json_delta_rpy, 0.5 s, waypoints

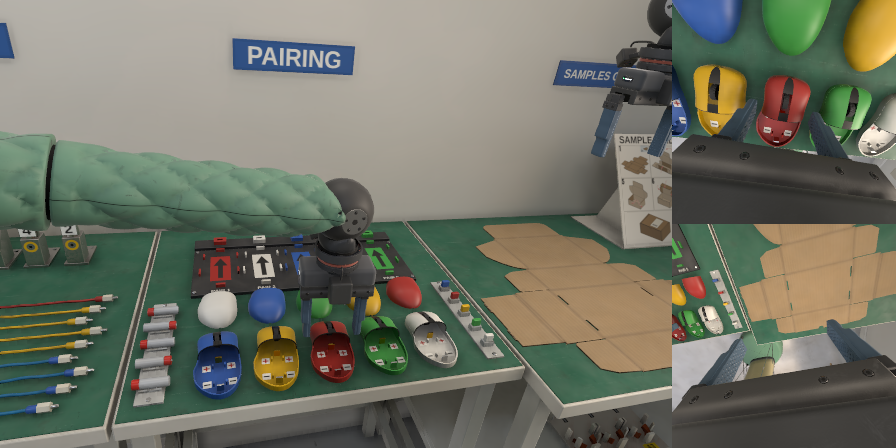R 644 -439 332, 0 0 -100, 0 -100 0, 110. L 635 47 40, 0 0 -100, -11 -99 0, 71. Base. Camera 123 217 494, 85 -27 -45, -26 -96 8

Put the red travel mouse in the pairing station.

{"left": {"position": {"x": -0.2, "y": -0.3, "z": -25.8}}, "base": {"forward": 0.0, "left": -0.1, "turn_left": 0.0}}
